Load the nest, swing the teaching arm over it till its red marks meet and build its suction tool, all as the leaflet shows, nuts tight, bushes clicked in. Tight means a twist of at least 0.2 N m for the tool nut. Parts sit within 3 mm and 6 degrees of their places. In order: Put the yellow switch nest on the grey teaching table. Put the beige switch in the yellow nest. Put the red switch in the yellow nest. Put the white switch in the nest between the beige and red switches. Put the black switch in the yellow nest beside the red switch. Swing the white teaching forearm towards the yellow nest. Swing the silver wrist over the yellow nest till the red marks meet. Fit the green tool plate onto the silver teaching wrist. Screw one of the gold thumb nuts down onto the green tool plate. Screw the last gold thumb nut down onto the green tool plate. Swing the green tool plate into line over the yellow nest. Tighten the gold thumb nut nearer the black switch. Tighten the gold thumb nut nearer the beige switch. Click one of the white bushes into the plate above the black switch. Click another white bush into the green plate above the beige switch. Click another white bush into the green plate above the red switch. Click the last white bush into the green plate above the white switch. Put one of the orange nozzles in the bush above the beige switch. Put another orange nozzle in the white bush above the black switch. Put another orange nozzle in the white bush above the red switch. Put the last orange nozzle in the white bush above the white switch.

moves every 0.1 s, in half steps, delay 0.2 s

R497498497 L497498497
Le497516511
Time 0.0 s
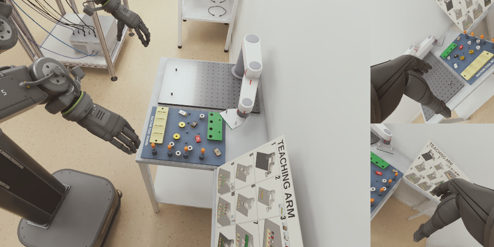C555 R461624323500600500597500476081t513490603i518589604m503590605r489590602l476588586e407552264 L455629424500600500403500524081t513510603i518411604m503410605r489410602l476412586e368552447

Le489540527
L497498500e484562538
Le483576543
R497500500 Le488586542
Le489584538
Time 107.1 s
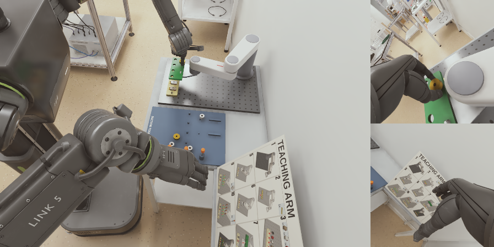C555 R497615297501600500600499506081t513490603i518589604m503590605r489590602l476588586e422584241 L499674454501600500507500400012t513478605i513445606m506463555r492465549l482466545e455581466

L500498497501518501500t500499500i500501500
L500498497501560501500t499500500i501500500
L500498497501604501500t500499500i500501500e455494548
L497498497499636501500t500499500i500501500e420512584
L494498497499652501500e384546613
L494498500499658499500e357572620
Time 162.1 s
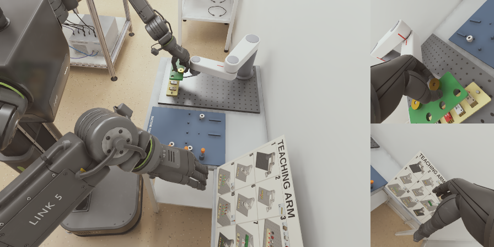C555 R497615297500600500600500506081t513490603i518589604m503590605r489590602l476588586e422583241 L498674439498600500400498508014t513479604i512442605m506462553r492465547l482465543e427595490

L497494497501340499500i500501500e637446400
L499494499504340499500e649398366
L500492503507342499500t501498500i500499500m500501507r500501506l501502506e635386349
L500490506509382497500t501496500i501503500m499501510r500501508l501503507e594414375
R496498498501500499500 L498492504509438497500t501492499i501507499m500501507r500500505l500502505e550450422
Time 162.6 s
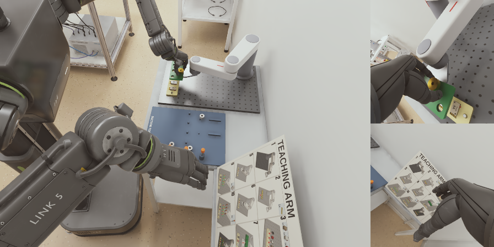C555 R497615297500600499600500505081t513490603i518589604m503590605r489590602l476588586e422583241 L497675438499600496446496416015t512479604i512441605m506462553r492465547l482465543e447593477

L497494503504516499500t501488497i501511498m500500499r500499499l500500499e511466473
L496498501503582500500t501490497i501511497m500500497r500500498e475478526
L496498501501628501500t501488497i501511497r500500498e434510582
L493498501500648500500m500500497r500500498l501499498e394550623
L496496501500658500500t498488497r500500498e364580635
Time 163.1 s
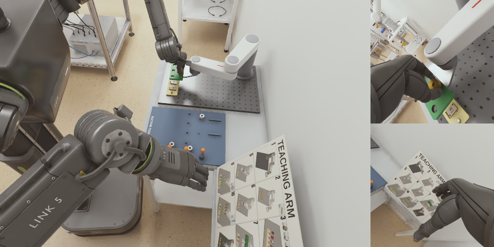C555 R497615297500600500600500506081t513490603i518589604m503590605r489590602l476588586e422584241 L498674438501600499464500407010t514476604i513444605m506463558r492466552l482467547e457580464

L497496506500660497500r500500498l500500498e348584625
R497498503 L501494507502656496500t499490497i502512497m500500498r500500498l500500498e363578594
Re501490501 L503494509500650494500e392552561
L504494510499618493500t500495499i501506499e428528535
L503496509497568491500t500499500i500499500m500500501r500500501l500500501
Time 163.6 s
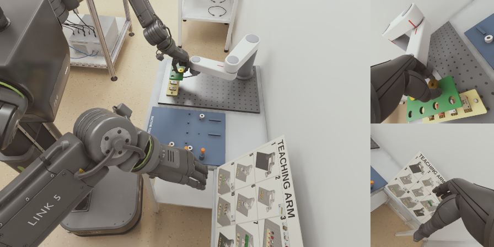C555 R497615297500600500600500505081t513490603i518589604m503590605r489590602l476588586e422584241 L497674438497600500400497495009t513475604i513444605m506463555r492466549l482466544e434593487

L501498507499500493500t499500500
L501496504499432496500t498500499i500497500
L500496503500382497500t497500499
L499496499500354497500
L500496497500350494500e596516447
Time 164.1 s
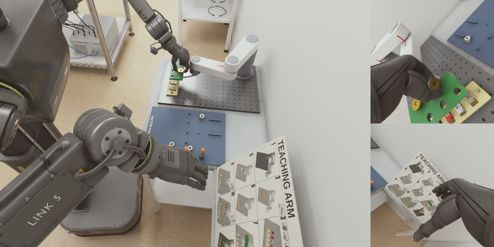C555 R497615297500600500600500505081t513490603i518589604m503590605r489590602l476588586e422583241 L497674439498600500401498513013t515478605i513441605m506463555r492466550l482466545e425598491

Re503502500 L499496496502358496500i500501500e618468426
L499494499501366499500e634412397
L500494503504364499500t501500500m500500501r500500501l500500501e638384369
L501490507506360500500t500499500i500499500m500500507r500500506l500501505e619388359
L500490508507394499500t500498500i500503500e583422385
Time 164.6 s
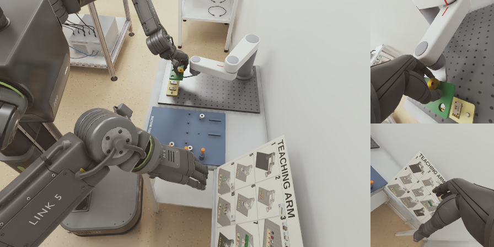C555 R497615297500600500600500505081t513490603i518589604m503590605r489590602l476588586e422583241 L497675438499600497434497425014t513478604i513441605m505463555r492466550l482466545e443597480

L498494504506446500500t501493499i501507499m500500503r500500502l500500502
L496496501504524499500t501489497i501511497m500500497r500500498l501500498
L496498501503588500500m500500497
L494498500501630501500t501489497i501510497m500500497r500500498l501500498e431512585
L494498500500650500500t500489497i501509498m500500497r500500498l500500498e391552623
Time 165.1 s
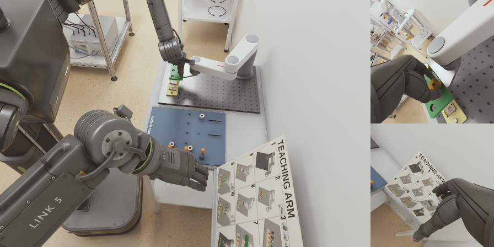C555 R497615297500600500600500506081t513490603i518589604m503590605r489590602l476588586e422584241 L498674439501600500470500405010t513476604i513443605m506464559r492466553l482467548e458582463

L499498501500658500500r500500498e359580640
L500496506500660497500i502511498m500500497r500500498l500500498e350586621
L501494507502656496500e363578592
Re501496501 L503494509500650494500t501491498i502510498r500500498e395550558
L504494507499614493500t500495499i500505499r500500499e436528531
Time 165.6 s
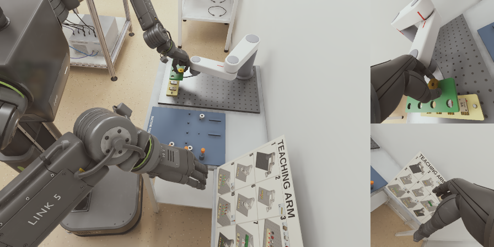C555 R497615297500600500600500506081t513490603i518589604m503590605r489590602l476588586e422583241 L497674438497600499403497477009t513475604i513443605m506464555r492466550l482467545e439590483

L503496506497562491500t499500500i499500500m500500501r500500501l500500501
L501498504497492494500t499500500i500498500
L500498503500426497500t498500499i500497500
L500496503499378499500
L499496499500352497500e576528461
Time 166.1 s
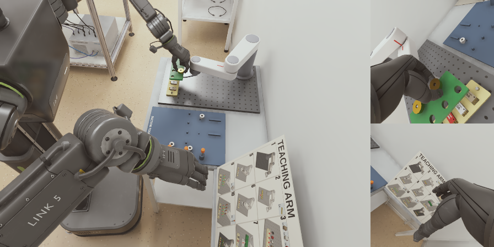C555 R497615297500600500600500505081t513490603i518589604m503590605r489590602l476588586e422583241 L498674439499600500403499526012t514478604i512442605m506464555r492466550l482467545e425597491

L499494499500350494500i500501500e595514449
Re501500501 L497496494502360496500e621462424
L499496499503366497500t501498500e635408396
L501494504504362499500e638380366
L500490508506360500500t500500501i501500500m500500507r500500505l500500504e618388357
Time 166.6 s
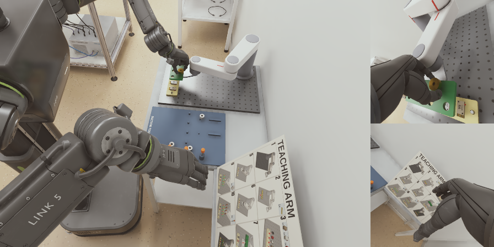C555 R497615297500600500600500505081t513490603i518589604m503590605r489590602l476588586e422583241 L497675438499600497423498437013t512478603i512441605m506464555r492466551l482467546e438600484

L498490507507398499500i500503500e579426389
L498492504507454499500t501495499i501507499m500500504r499500502l500500502
L497496503503530500500t501490497i501511497m500500498r499500498l500499498
L496500501501592501500t501491498i501509498
L496500501501632501500t501491498i501508498m500500497r500500498e426518593
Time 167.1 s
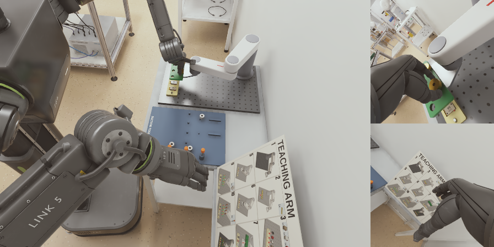C555 R497615297500600500600500505081t513490603i518589604m503590605r489590602l476588586e422583241 L498674438501600499479499402012t512478604i513442605m506464561r492466555l482467549e458582463

L494498500500652500500t500489497i501508498m500500497r500500498l501499498e387556627
L497498503499658499500t499490497r500500498e358586635
L500496506500660497500t499490497i502511497m500500497r500500498l500500498e350584618
L501494507502654496500i502512497r500500498l500500498e365574587
L501494507500648494500t500491498i502510498e400546554
